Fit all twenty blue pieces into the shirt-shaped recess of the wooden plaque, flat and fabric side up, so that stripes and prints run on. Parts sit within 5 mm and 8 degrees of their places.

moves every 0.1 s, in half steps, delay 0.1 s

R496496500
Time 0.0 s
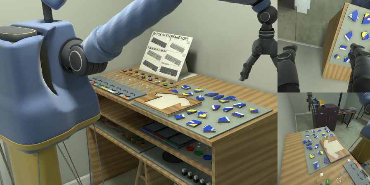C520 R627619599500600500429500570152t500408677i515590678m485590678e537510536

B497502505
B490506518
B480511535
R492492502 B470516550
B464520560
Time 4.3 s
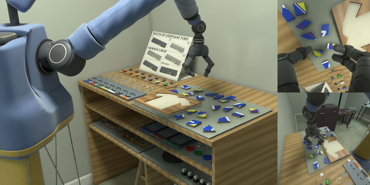C520 R575647719498600499402498483053t500458669i515534660m485534660e536511624

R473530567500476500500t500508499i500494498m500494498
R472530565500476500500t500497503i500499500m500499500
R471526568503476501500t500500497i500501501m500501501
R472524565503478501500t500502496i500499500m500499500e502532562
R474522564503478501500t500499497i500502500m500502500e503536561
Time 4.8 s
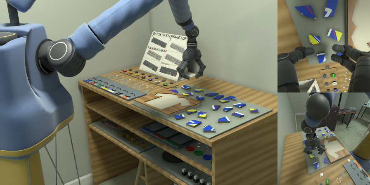C520 R568656739497600498409496460044t500465661i515532660m485532660e534515647

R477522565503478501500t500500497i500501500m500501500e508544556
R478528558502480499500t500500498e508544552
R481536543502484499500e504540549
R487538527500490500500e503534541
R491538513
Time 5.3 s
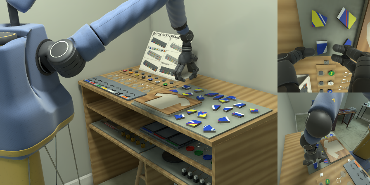C520 R563665752497600497416496445045t500465659i515532660m485532660e534523660

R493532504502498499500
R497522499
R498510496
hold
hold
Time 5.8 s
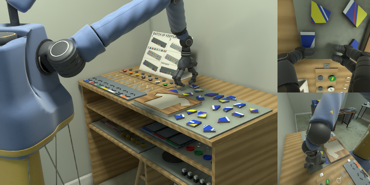C520 R563671753497600498417497444045t500465659i515532660m485532660e535527662

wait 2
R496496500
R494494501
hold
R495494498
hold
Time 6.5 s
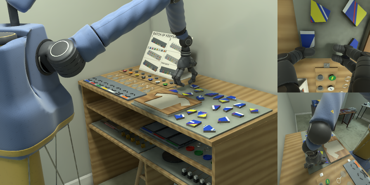C520 R562671753497600498417497445045t500465659i515532660m485532660e535526662

hold
R499490498
R499482498
R502474499
R507474501
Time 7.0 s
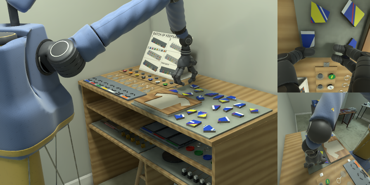C520 R563668753497600498417497444045t500465659i515533660m485533660e535525661

R529480504
R546490506
R552502505500502500500
R545514505
R530520501
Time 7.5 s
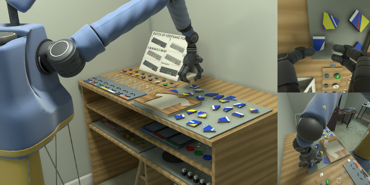C520 R573667754497600498416496445045t500465659i515533660m485533660e534526663

R512518501
R500514500
R497510499
R497504499
hold
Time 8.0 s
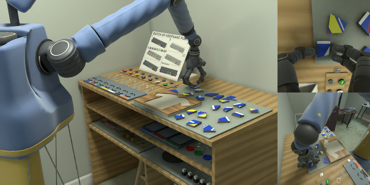C520 R576672755497600498416496445045t500465659i515533660m485533660e535530666

hold
hold
R497506499t500503499i500495500m500495500
R497514499
R496512497t500506500i500495500m500495500
Rt500505500i500495500m500495500
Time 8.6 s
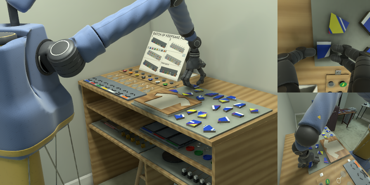C520 R576675755497600498416496445037t500469658i515528660m485528660e536531666

Ri500495500m500495500
Rt500503500i500495500m500495500
Rt500499500i500495500m500495500
Ri500499500m500499500
Rt500502499i500499499m500499499
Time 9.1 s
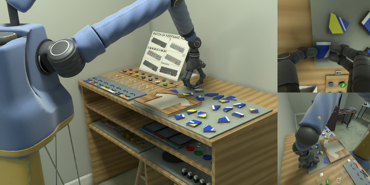C520 R575675755497600498416497445030t500471659i515523660m485523660e536531666

Rt500503499
Rt500505499i500497499m500498499
Rm500497499
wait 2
R497482499
R497466499
R493454495500504500500
R488452486500508500500
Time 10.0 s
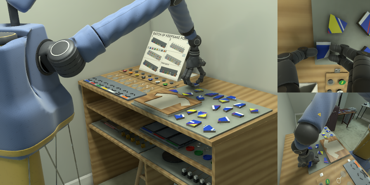C520 R575669754497600498416497446030t500472659i515524660m485524660e535528665

R472458462500520500500
R457468436500534500500
R443482412500546500500e534502398
R435490401500554500500e538514387
R431496398500558500500
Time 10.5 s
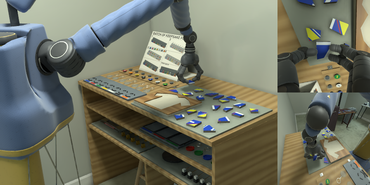C520 R564663737497600500403498477030t500472659i515524660m485524660e541525640

R429496397498558501500
R429496397497556499500
R429496397497556499500
R430498396498558501500
R430498396498558501500e517550391
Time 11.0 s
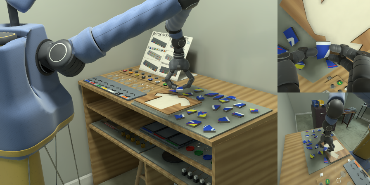C520 R546663709499600502404499529030t500472659i515524660m485524660e547531608

R430498396496556502500e514558397
R431498398496556500500
R435498405496552500500
R438498412496548502500
R447502421496544502500
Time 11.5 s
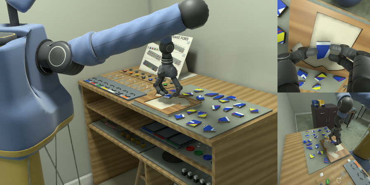C520 R529663684500600502429499571030t500472659i515524660m485524660e549548581

R455508433496538500500e505582442
R468512453496526500500e503558465
R480512474496514500500e500520487
R493508490e499494498
R496506496e497486499
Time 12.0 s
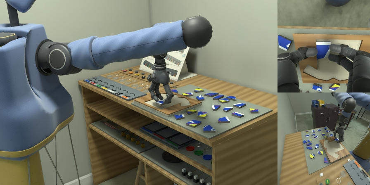C520 R522666673500600500445500584030t500472659i515524660m485524660e549559572

R497504499e498490496
R497500499e501506493
Re501510493
hold
hold
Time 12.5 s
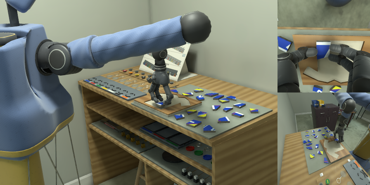C520 R522667673500600500445500584030t500472659i515524660m485524660e549555573

R498498501e501504493
R499500503e500494496
R501502502e497486499
R501502502e497484499
R499502503e497484499
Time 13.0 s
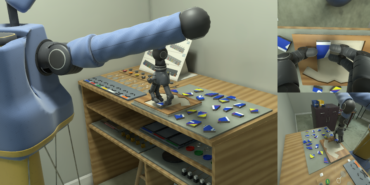C520 R523668673500600500445500584030t500472659i515524660m485524660e548550574

R498504501e497484499
R497504499e496484497
R497504499e496482497
R497504499e497492499
R498504501e501502497
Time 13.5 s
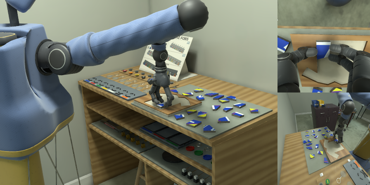C520 R523670674500600500445500584030t500472659i515524660m485524660e547543577

R497504499e504510489
R497504495e503514487
R496502496500502500500e503514487
R496500497e502508490
hold
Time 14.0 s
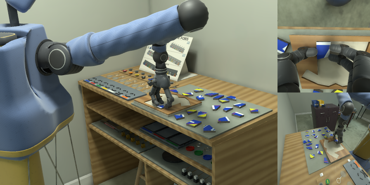C520 R523671673500600500446500584030t500472659i515524660m485524660e547544576

hold
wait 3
R498498501
hold
hold
Rt500504498m500498500
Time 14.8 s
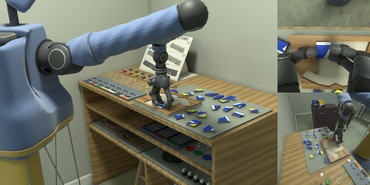C520 R523671673500600500446500584030t500472659i515524660m485524660e547544577

Rt500502499i500498500m500499500
R497496499t500499500i500501500m500501500
R497486499t500498500i500502500m500502500
R497476499502498499500t500497500i500503500m500503500
R497468499502494499500t500493500i500509500m500509500
R499468494501488502500t500490506i500516510m500516510e484468486
R506474481501466502500t500485515i500520517m500520517e474450479
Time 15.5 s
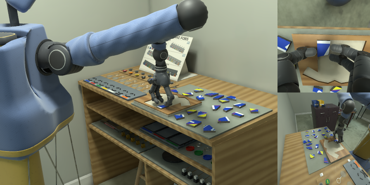C520 R523667673500600501443499582041t500466659i515530661m485530661e545540574

R513480471501444502500t500487516e474466461
R515488463502428504500t500492510i500507508m500507508e478488451
R518494460502422504500e479490453
R520496459501418502500i500500501e478478460
R520496459501416502500t500499499e475470472
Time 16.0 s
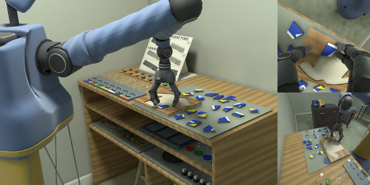C520 R528664664497600501407496538074t500451677i515548678m485548678e538533564

R520496459500416504500t500499500
R519496457500416504500
R519498457500416504500
R521498456499414503500
R520496459497414504500
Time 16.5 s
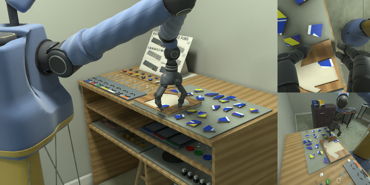C520 R533664653493600498408493461075t500450677i515548678m485548678e532524559

R519496457496414502500
R519496457498412501500e482464509
R518498455498410501500
R518498455496412502500
R514502462496426500500
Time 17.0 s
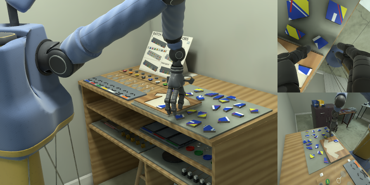C520 R539664642495600491458490410075t500450677i515548678m485548678e528516561

R511506472497444499500
R507508483497466499500
R503506492500484500500
R498506496500494500500
hold
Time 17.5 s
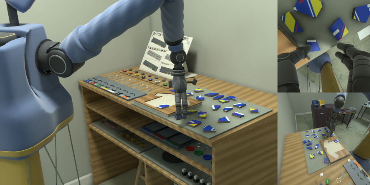C520 R542666636500599488502488401075t500450677i515548678m485548678e526513562

R496500500
hold
R497498499
hold
hold
R496502500
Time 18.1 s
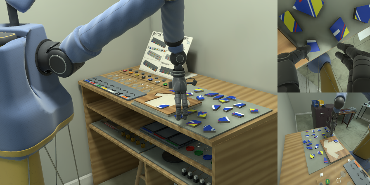C520 R542667636500599488502488401075t500450677i515548678m485548678e527514562

R494506501
R494506501
R496504500
R497502495
R496500488
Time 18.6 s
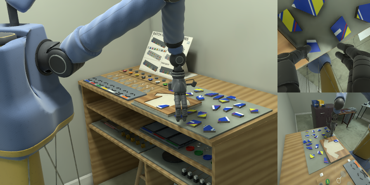C520 R542669636500599488502488401076t500450677i515548678m485548678e527515562

R496500482
R496500479t500502500
R499500480
R499498485
R498490492t500502500
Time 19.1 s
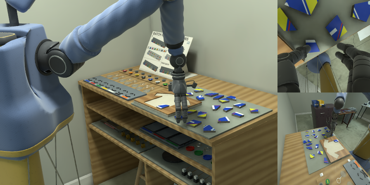C520 R542669632500599488502488401076t500450677i515548678m485548678e525513559

R497484499t500502500
R498486501
Rt500499500
Rt500499500
hold
R497496499t500504496i500496496m500496496
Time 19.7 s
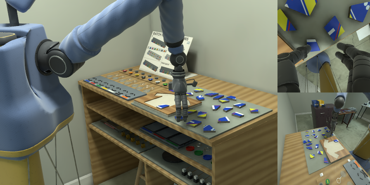C520 R542667632500599488502488401075t500450677i515548678m485548678e524512559

R496490500t500510490i500488484m500488484
R496486500t500512485i500488483m500488483
R498482501500504500500t500509492i500500501m500500501
R499480503500512500500t500503499i500501503m500501503
R498482505502532499500t500498501i500498495m500498495
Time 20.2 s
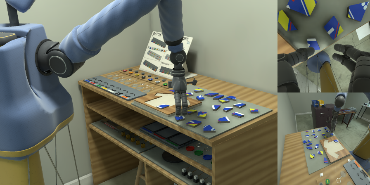C520 R542664632499599488500488401053t500464664i515539668m485539668e523511559

R498488510502554499500t500498497i500496493m500497493
R500492513504570498500t500501493i500498493m500498493
R499496516504580498500t500502498i500501501m500501501
R499498516504586498500t500499500i500499498m500499498
R499498516504586496500t500500501i500500499m500499499
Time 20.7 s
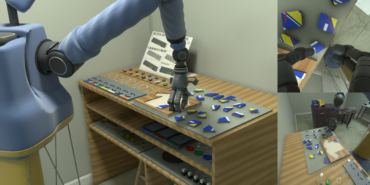C520 R542663636494600493438491422049t500463661i515535662m485535662e523515554

R499500516504586496500t500501502i500497498m500497498e502520481
R496504515503582496500t500501497i500500499m500500499e506522486
R496514515502568495500t500501498
R496526511502552495500
R498534505501532497500t500500499
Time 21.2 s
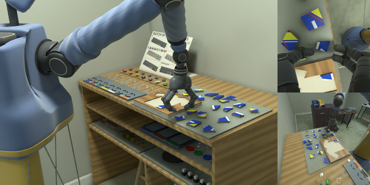C520 R542666640496600499403496477047t500464659i515534660m485534660e525521551

R498536501499516498500
R498528501
R496518500
hold
R497500499502500499500
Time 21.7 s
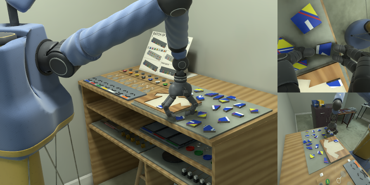C520 R542673640496600499401496484048t500464659i515534660m485534660e529526552

hold
hold
R497498499
R498500501
R496504502
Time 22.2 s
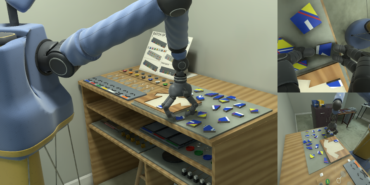C520 R542674640496600500401496484048t500464659i515534660m485534660e529526552

R496506502
R498506501
R497502499
hold
hold
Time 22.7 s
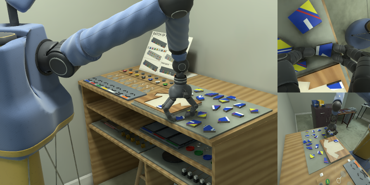C520 R542675640496600500401496484048t500464659i515534660m485534660e530527552

hold
Rt500504500i500495500m500495500
hold
Ri500495500m500495500
Rt500506500i500495500m500495500
Ri500495500m500495500
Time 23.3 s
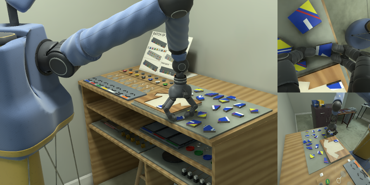C520 R542675640496600500401496484039t500468659i515529660m485529660e530527552

Rt500499500i500500501m500500501
Rt500501498i500499499m500499499
Rt500503498i500498499m500498499
Rt500503499
Rt500504499i500497499m500497499
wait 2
R497482499
R496466500
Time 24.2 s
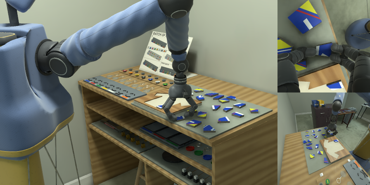C520 R542675640496600500401496484037t500469659i515528660m485528660e529527552

R495454503500504500500
R492452506500512500500
R487460518500534500500
R480472528500556500500
R474484538500572500500
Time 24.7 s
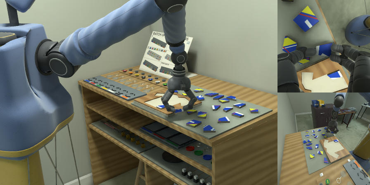C520 R540665643497600501400497502036t500469659i515528660m485528660e527523550

R471492541499580498500
R470496544499582498500
R469498542500582500500
R469498542500582500500
R471498541498582501500
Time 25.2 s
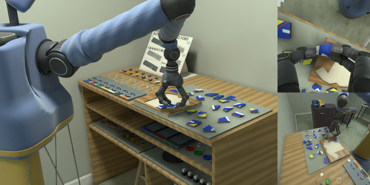C520 R533663654498600502427497569036t500469659i515528660m485528660e534533555

R472498543498582501500e532540533
R470498544499582498500e533542535
R469496542499580498500e532546538
R471496537500572500500
R476498532500562500500
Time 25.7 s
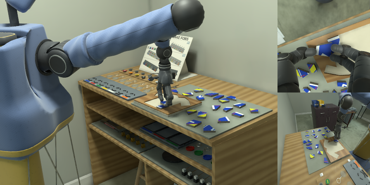C520 R526663666500600501494499600036t500469659i515528660m485528660e543544564

R479498530500556500500e520528532
R479498530498556501500e509480545
R478498531500560500500e494436556
R476498532500564500500e495444554
R476500532501562502500
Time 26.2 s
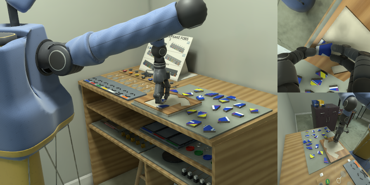C520 R521664673501600500541500591036t500469659i515528660m485528660e545538576

R481504529501556502500
R487508520503542501500
R490510512503524501500
R493508504
R496506500
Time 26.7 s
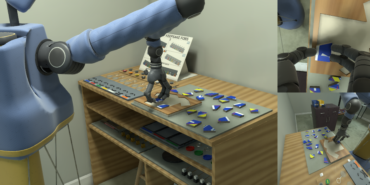C520 R517667680500600500576500564036t500469659i515528660m485528660e546534587

hold
R497500499500500500500
hold
hold
hold
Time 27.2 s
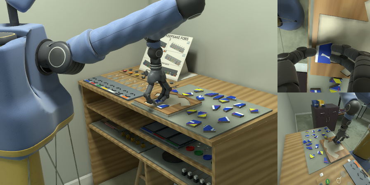C520 R517668680500600500576500565036t500469659i515528660m485528660e546534587

hold
R498498501
R500500500
R497504499
R497506499
R497506499
R497506499
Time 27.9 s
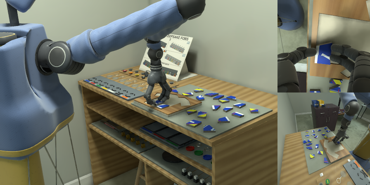C520 R517669680500600500576500565036t500469659i515528660m485528660e546535588

R497506499
R497504499
R496502496
R496500496
R496500497
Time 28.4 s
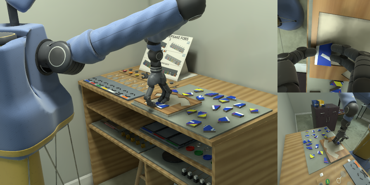C520 R517671679500600500576500565036t500469659i515528660m485528660e547536588

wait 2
Rt500503499
Rt500502500i500499500m500499500
R497494499t500499500i500501500m500501500
R497488499t500498500i500502500m500502500
R499482498t500496500i500503500m500503500
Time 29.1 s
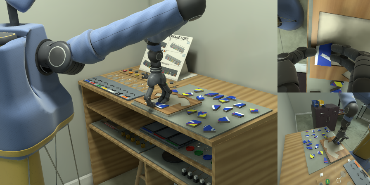C520 R517671679500600500576500565037t500469659i515528660m485528660e546536587

R503478501500498500500t500494502i500508503m500508503
R512478505499492498500t500495502
R538480517501476497500
R563484529502458499500
R585490536502444499500
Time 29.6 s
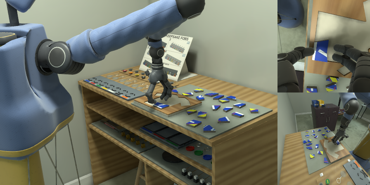C520 R523666682501600501568499574051t500463661i515536663m485536663e545534586

R598496540502438499500
R603498545502434499500
R604498542501434497500
R602496543503434496500
R604496542504432498500
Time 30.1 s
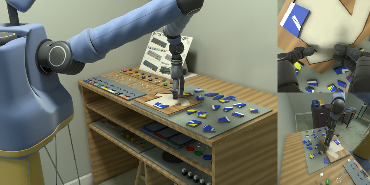C520 R550666693500600501516499599052t500462661i515536663m485536663e545529596

R602498543504432498500
R598502540504436498500
R582508535504448498500
R562514525504460498500
R536520514502476499500
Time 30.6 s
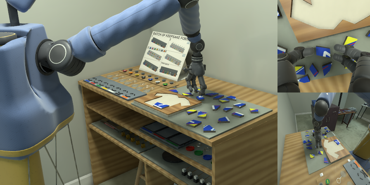C520 R574667703498600502464497593052t500462661i515536663m485537663e545526609

R514520506501488497500
R503514501
R497510499
hold
hold
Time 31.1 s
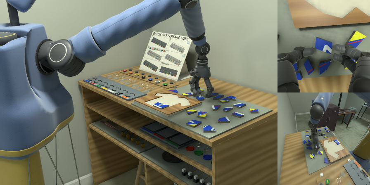C520 R579672705498600503453497588052t500462661i515536663m485537663e546528614

hold
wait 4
R496498497
R495502498500498500500
R495506498
R496508497
